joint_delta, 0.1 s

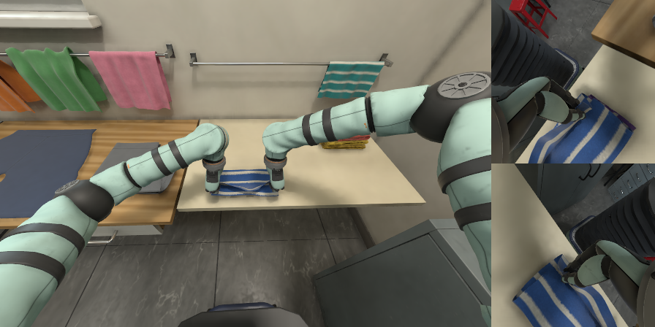R joints 115 43 -116 91 138 -71 -112, 532 -121 798, 46 7 -89, -88 -12 -46, 0, tips 13 30 106, 17 41 105, 6 41 107. L joints 76 32 -55 86 122 -130 -77, 534 76 798, 47 -7 -88, 87 -13 47, 0, tips 13 -29 106, 19 -40 105, 4 -40 105. Torso joints 161. Base. Head -3 34. Camera 206 -5 1271, 67 -4 -75, -5 -100 1

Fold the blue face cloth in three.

R500500500501500500500500t503524490i499486494m498491495 L500500500501500500500500t502475490i497513494m500505497 B502500500
